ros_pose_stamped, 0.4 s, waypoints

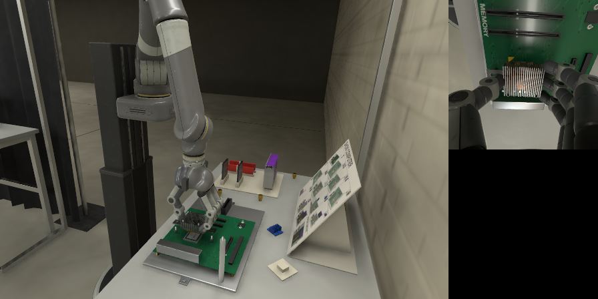R 380 -315 93, 1 -1 -100, 100 0 1, 60, tips 0 -43 176, 30 41 178, 0 41 178, -30 40 178. Base. Camera 674 -950 566, -29 89 -34, 95 32 3
pose: {position: {x: 0.3800, y: -0.3150, z: 0.0933}, orientation: {x: 0.705, y: 0.709, z: 0.001, w: 0.008}}
gripper: {position: 0.0600}
thumb: {thumb_x: 0.0000, thumb_y: -0.0427, thumb_z: 0.1756}
index: {index_x: 0.0303, index_y: 0.0406, index_z: 0.1781}
middle: {middle_x: 0.0000, middle_y: 0.0406, middle_z: 0.1780}
ring: {ring_x: -0.0303, ring_y: 0.0404, ring_z: 0.1781}
base: {forward: 0.0000, left: 0.0000, turn_left: 0.000}

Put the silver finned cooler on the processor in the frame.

pose: {position: {x: 0.3772, y: -0.3208, z: 0.0916}, orientation: {x: 0.707, y: 0.707, z: 0.002, w: 0.001}}
gripper: {position: 0.0450}
thumb: {thumb_x: 0.0000, thumb_y: -0.0177, thumb_z: 0.1696}
index: {index_x: 0.0303, index_y: 0.0258, index_z: 0.1752}
middle: {middle_x: 0.0000, middle_y: 0.0267, middle_z: 0.1757}
ring: {ring_x: -0.0303, ring_y: 0.0256, ring_z: 0.1751}
